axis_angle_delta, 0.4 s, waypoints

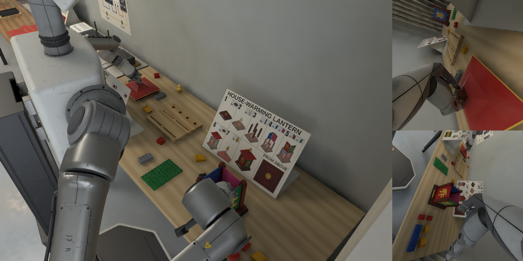R 289 -430 334, 42 -31 -85, 37 92 -15, 104, tips 9 -10 133, 25 112 135, 7 113 135, -11 113 131. L 490 691 72, 59 9 -80, -15 99 0, 12, tips 15 -30 134, 18 -69 136, 7 -47 72, -11 -45 63. Base. Camera -26 -752 1031, 40 63 -67, 85 -53 1

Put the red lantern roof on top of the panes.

right position: 0.0 0.0 0.0; rotation: -0.43 -0.90 0.02 0.1; thumb: 0.0 0.0 0.0; index: 0.0 0.0 0.0
left position: 0.1 -0.3 5.1; rotation: 0.86 0.15 -0.49 0.3; gripper: 0.0; thumb: 0.3 -2.5 -0.9; index: 0.3 2.6 -1.0; middle: 0.0 -0.1 -0.3; ring: 0.0 0.0 -0.2
base: 0.0 0.0 0.0
